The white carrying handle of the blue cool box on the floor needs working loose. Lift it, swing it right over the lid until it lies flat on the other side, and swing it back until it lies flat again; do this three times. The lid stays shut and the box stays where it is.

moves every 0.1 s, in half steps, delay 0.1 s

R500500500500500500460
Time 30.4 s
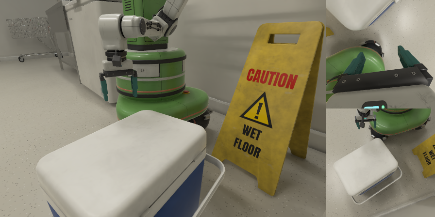C523 R459556405499600499409499459094e502492480

R511500499495498503460
R524500497487496508460
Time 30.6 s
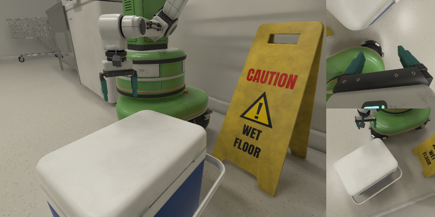C523 R459556405499600498409499459094e502492480

R544498496477488518500
R566496492470480526460
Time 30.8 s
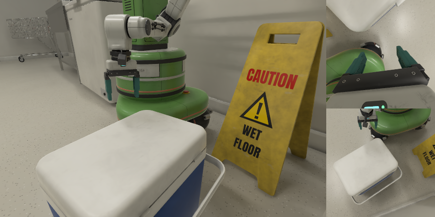C523 R463556405495600492410492457083e505492482

R582496487470470532460e593472569
R591496486475460536500e584464564
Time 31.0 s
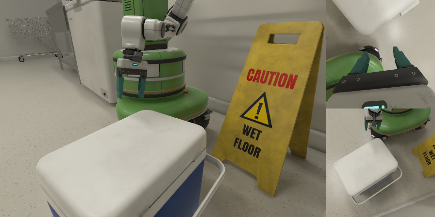C523 R470555404486597481416478451065e514491489

R596498486484452537500e571466551
R596500484492448535500e556472535
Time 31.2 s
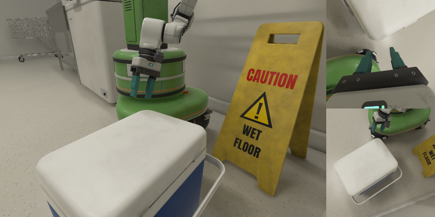C523 R480555402477593470428463441047e523487496

R592504482501446536500e537480521
R589506481509444537500e523488512
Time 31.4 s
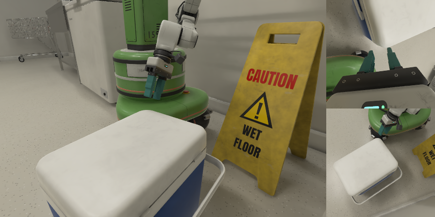C523 R490555401471589464446454429038e529484500

R585508478513444536500e510500501
R582510477518446535500e499510491
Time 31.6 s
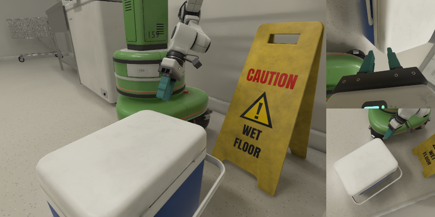C523 R502556398466585460474451417038e533483501

R580514476521448537500e487522481
R576518475525448538500
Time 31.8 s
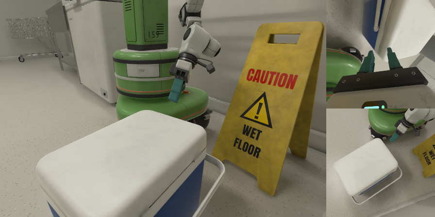C523 R508557396464584460492454412038e533484500

R571522471527448539500
R568524466530450537500
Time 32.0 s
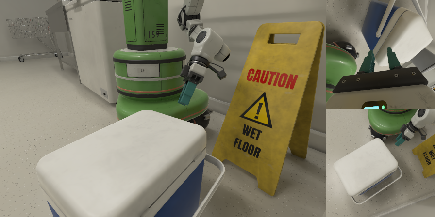C523 R516559393459582460515463408038e531487497

R565526463534452537500
R560528459536454537500
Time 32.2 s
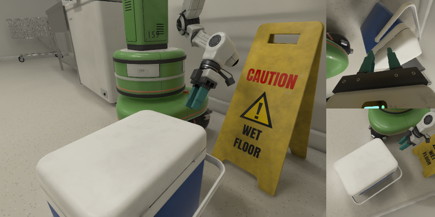C523 R523562390455581462536477410038e529492492

R554532453538456538500
R551536449540458539500
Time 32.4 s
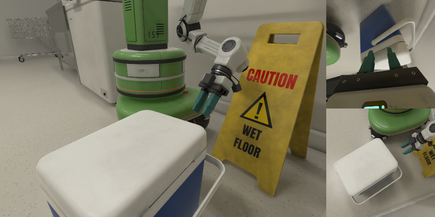C523 R529565385450579464553495415038e529499484

R547536448542460537500
R543536447542460537500
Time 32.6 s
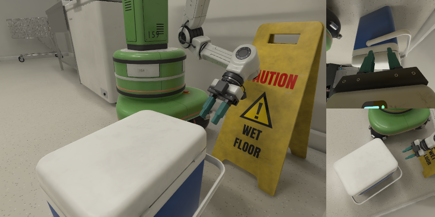C523 R536570379442575468566521428038e531509469

R538536443545460536500
R535536440545462536500
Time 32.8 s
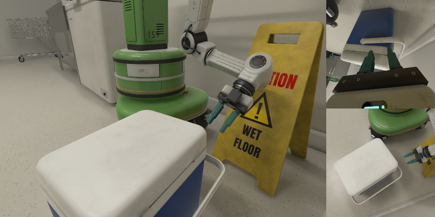C523 R540573373436572471572541443038e534513458

R532534437545462536500
R527534437545462536500
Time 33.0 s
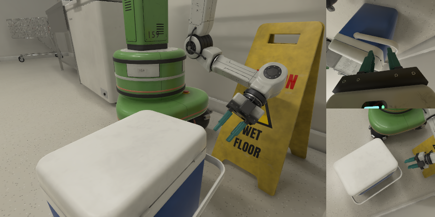C523 R543576368432568473572554456038e536515452

R523530442540466530500
R519526449535470527500
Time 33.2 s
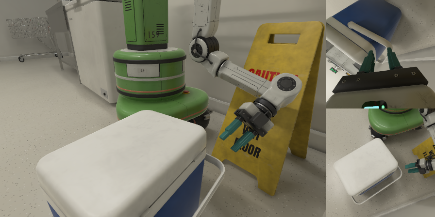C523 R545580361427563474568569476038e539517442

R515518463527478520500
R510512476519484513500
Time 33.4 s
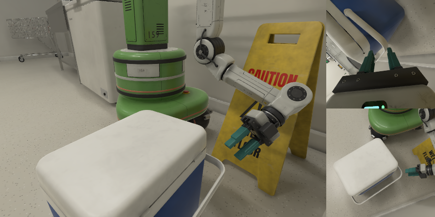C523 R547582356424559474563578492038e543518434

R506506487510492508500
hold
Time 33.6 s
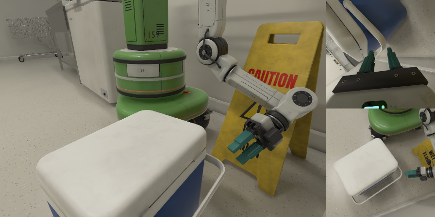C523 R548583354422557473559580499038e545518429

R501500498
hold
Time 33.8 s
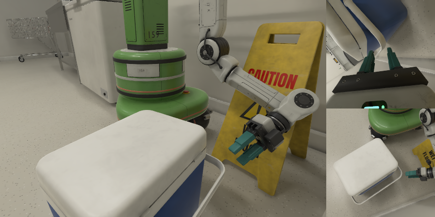C523 R548584354422557474559581500038e545518428

hold
R480522491498498499500
R459542484
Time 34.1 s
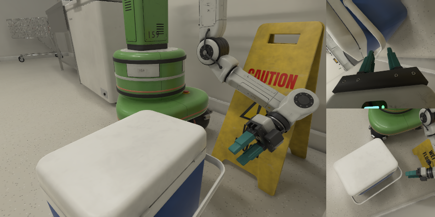C523 R548584353422557473559581500038e545518428

R448548480497498501500
R451540482
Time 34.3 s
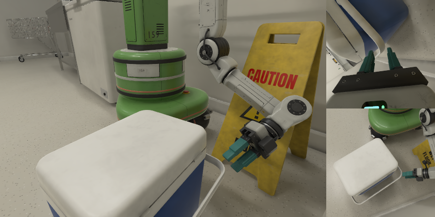C523 R541590351422556472559581499038e545518427

R462530487
R475518492
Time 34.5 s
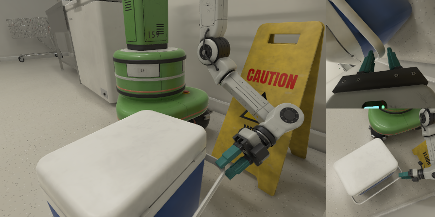C523 R537594349422556472558581499038e545518426

R487508496
hold
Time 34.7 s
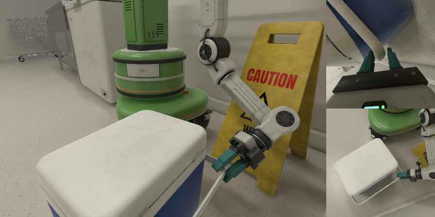C523 R536595349422556472558581499038e545518426

hold
hold
R501476496497504497500
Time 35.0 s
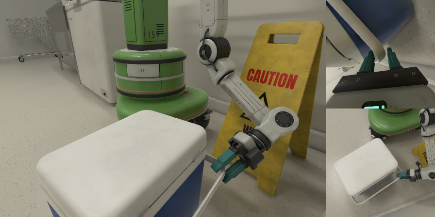C523 R535595349422556472559581499038e545518426

R504450495491508495500
R501420496486514491500
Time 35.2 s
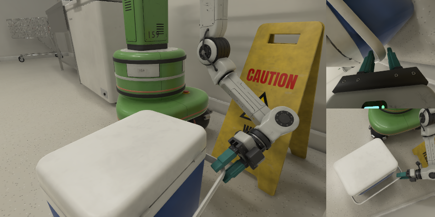C523 R536593349422556472559581498038e545518427

R494398500485520489500
R480386504483522482500
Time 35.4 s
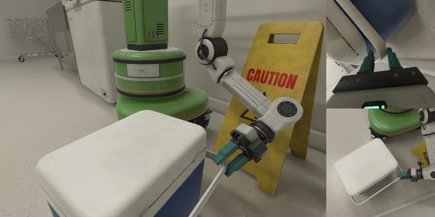C523 R536586348423558473562578492038e544518430

R465386509482524477500
R447396520484526472500
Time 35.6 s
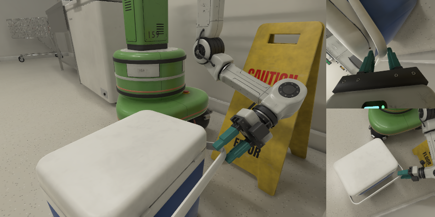C523 R534574348425561475566573482038e542518435

R432412528486526466500
R419428534487524464500
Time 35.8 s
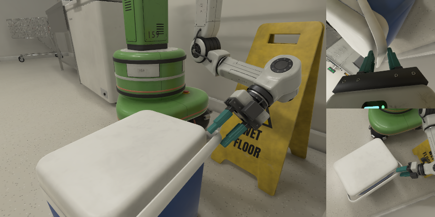C523 R530563350430568478571565472038e540517440

R412440536487524462500
R407454539487526462500
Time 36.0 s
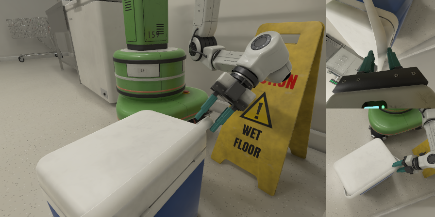C523 R521555354438576481576553463038e538517446

R404464540485528461500
R404478540485530461500
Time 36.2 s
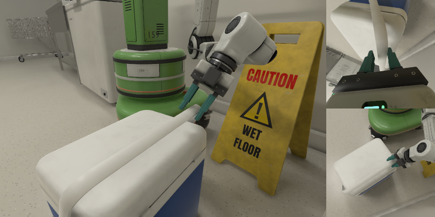C523 R512550358448583482579540453038e538516450

R406488540484530459500
R407500539480528458500
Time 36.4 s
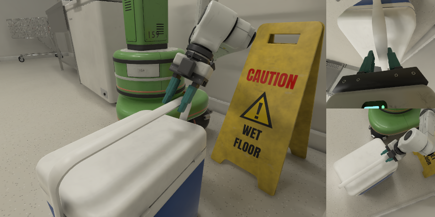C523 R501547362459589483578525443038e539515452

R406512536477526456500
R410520535472520457500
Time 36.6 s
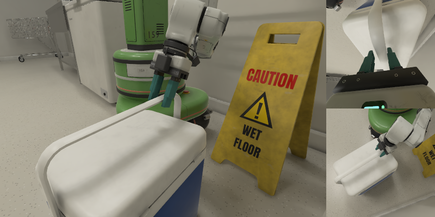C523 R489547367475594479573504432038e541516451

R414526537467516459500
R416534535462512462500
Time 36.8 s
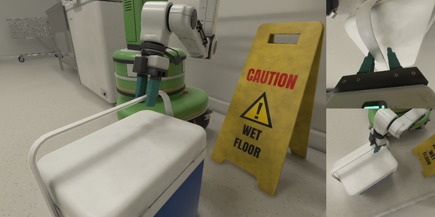C523 R482549370485595473569491428038e542516450

R422540533460510463500
R426548532456510466500
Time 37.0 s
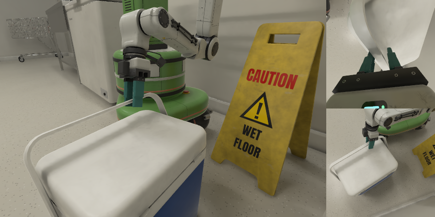C523 R473552374497592461563472428038e541516446

R429558529453512470500
R437574525454514472500
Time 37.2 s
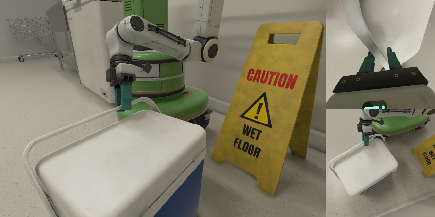C523 R465557377507585447556453432038e540517441

R447584520460514476500
R461590510468512481500
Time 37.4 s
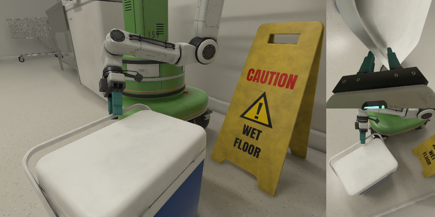C523 R458565380512573433546436439038e535518433

R472594503477508486500
R482592496487506489500
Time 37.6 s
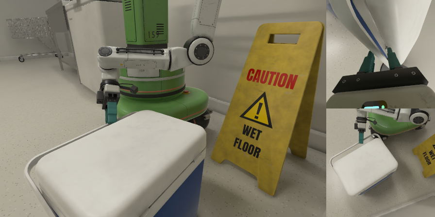C523 R454574381514563423538425446039e528517422

R491584491494506492500
R497568491500504494500
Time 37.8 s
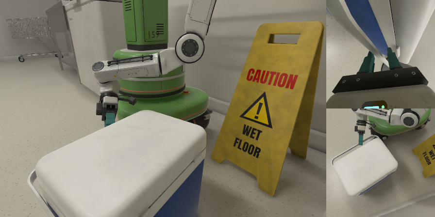C523 R451584381514557419534420450038e519514414

R501550490504502495500
R502530494503502497500
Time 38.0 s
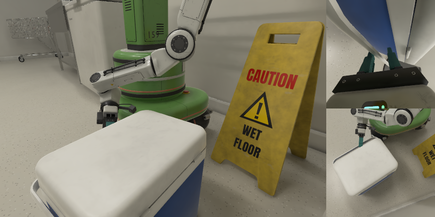C523 R451591380514555418531419451038e512512412

hold
hold
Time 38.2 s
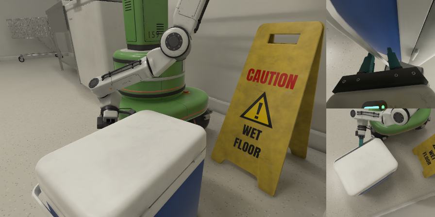C523 R451595379514556418529419450038e509511412

hold
R502500501
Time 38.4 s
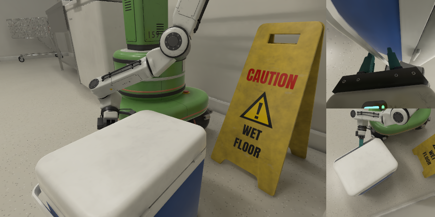C523 R451595379514556418529419450038e509511412

R502496501
R499476504501498503500
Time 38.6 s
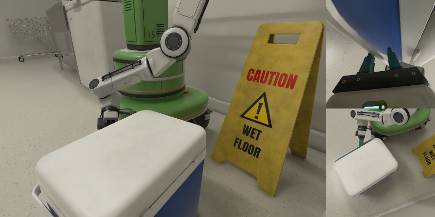C523 R451595379514556419529419449038e509511412

R500452506500496506500
R506428508504494508500
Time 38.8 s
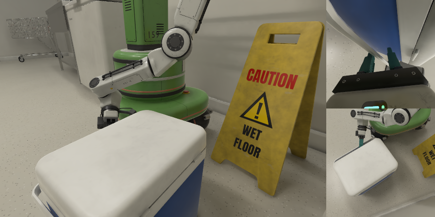C523 R451593380514557419530419449038e511512412

R512412508508494509500
R522404503515492511500
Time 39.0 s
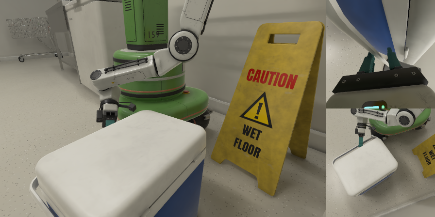C523 R451586381514558420534421449038e518514413

R531402496523490514500
R543406485532488519500e566508606
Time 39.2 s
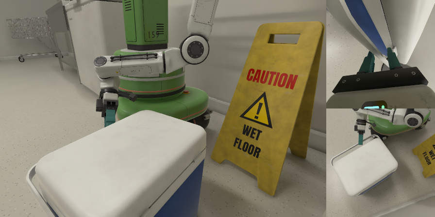C523 R453576381513563424538426445038e528517420

R556414479539486523500e551500599
R568426472542488527500
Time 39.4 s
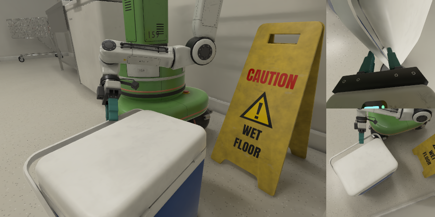C523 R457566380512573432546435439038e535518431

R574440468543490529500
R579452465542490533500
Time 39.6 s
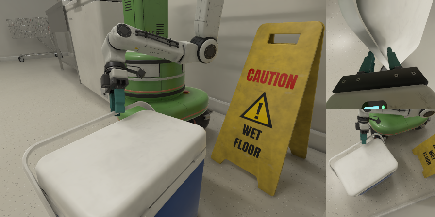C523 R466556377505585448556455431038e540517444

R582460464540488537500
R586466463537488540500
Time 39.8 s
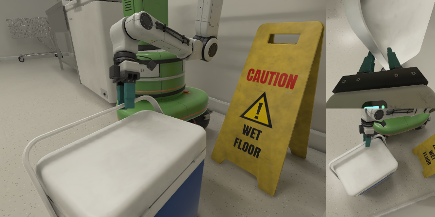C523 R472553374498591458562468428038e540516447

R589474462534484543500
R590484463528480543500
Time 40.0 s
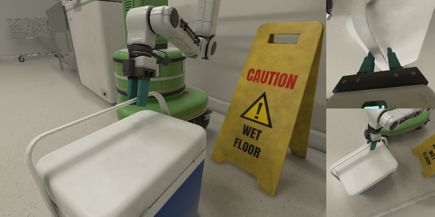C523 R481549370486595471568488428038e540516451

R591492461523476544500
R593502461520472542500
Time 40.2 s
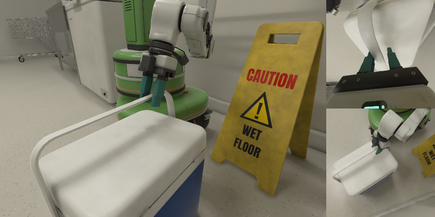C523 R490547366473594479574507433038e539515452

R596510458516470541500
R596522460514470540500
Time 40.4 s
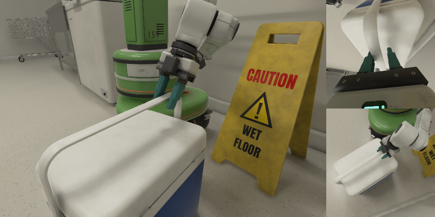C523 R500547362460590483578523441038e538515452

R594534460514472540500
R589548462514474540500
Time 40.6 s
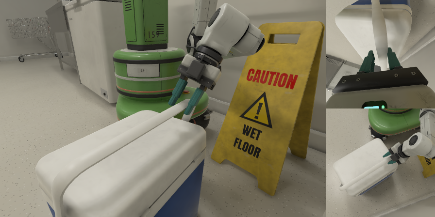C523 R510549358449584482579538451038e537516450

R584560463513476538500
R576574468513476536500
